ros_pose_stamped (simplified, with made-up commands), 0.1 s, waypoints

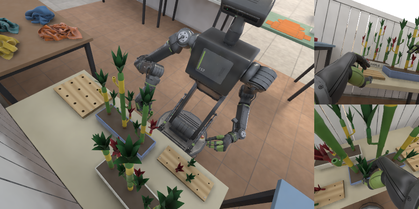R 447 -127 208, 16 59 -79, 79 -55 -25, 4, tips 15 35 124, 24 54 125, 6 55 125, -10 42 56, -22 42 51. L 269 213 74, 57 -74 -35, -76 -32 -56, 28, tips 14 -25 125, 24 -68 125, 6 -69 125, -10 -41 66, -21 -40 59. Base. Camera 813 142 872, -53 -31 -79, -64 76 13
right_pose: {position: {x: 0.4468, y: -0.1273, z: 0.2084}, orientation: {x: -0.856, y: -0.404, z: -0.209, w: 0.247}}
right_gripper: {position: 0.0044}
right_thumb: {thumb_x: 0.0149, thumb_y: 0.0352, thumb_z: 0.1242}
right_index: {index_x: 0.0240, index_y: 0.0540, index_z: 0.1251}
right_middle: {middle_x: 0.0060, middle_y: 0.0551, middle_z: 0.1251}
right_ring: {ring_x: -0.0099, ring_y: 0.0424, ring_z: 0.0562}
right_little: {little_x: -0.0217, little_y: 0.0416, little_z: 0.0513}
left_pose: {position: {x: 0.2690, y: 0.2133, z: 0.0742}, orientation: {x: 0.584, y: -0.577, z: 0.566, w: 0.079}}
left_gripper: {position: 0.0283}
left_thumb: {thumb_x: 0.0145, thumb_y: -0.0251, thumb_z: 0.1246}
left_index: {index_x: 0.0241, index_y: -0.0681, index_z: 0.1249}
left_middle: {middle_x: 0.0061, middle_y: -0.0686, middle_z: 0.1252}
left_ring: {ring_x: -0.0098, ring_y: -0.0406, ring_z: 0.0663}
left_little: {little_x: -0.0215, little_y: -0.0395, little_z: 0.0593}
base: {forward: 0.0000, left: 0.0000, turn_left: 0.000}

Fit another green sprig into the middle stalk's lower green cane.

right_pose: {position: {x: 0.4505, y: -0.2028, z: 0.2534}, orientation: {x: -0.881, y: -0.372, z: -0.238, w: 0.170}}
right_gripper: {position: 0.0000}
right_thumb: {thumb_x: 0.0156, thumb_y: 0.0462, thumb_z: 0.1206}
right_index: {index_x: 0.0228, index_y: 0.0506, index_z: 0.1234}
right_middle: {middle_x: 0.0060, middle_y: 0.0499, middle_z: 0.1229}
right_ring: {ring_x: -0.0102, ring_y: 0.0412, ring_z: 0.0574}
right_little: {little_x: -0.0209, little_y: 0.0408, little_z: 0.0521}
left_pose: {position: {x: 0.2686, y: 0.2133, z: 0.0744}, orientation: {x: 0.585, y: -0.577, z: 0.564, w: 0.081}}
left_gripper: {position: 0.0284}
left_thumb: {thumb_x: 0.0146, thumb_y: -0.0237, thumb_z: 0.1238}
left_index: {index_x: 0.0241, index_y: -0.0685, index_z: 0.1249}
left_middle: {middle_x: 0.0062, middle_y: -0.0694, middle_z: 0.1252}
left_ring: {ring_x: -0.0098, ring_y: -0.0405, ring_z: 0.0649}
left_little: {little_x: -0.0213, little_y: -0.0395, little_z: 0.0590}
base: {forward: -0.0002, left: 0.0005, turn_left: 0.000}
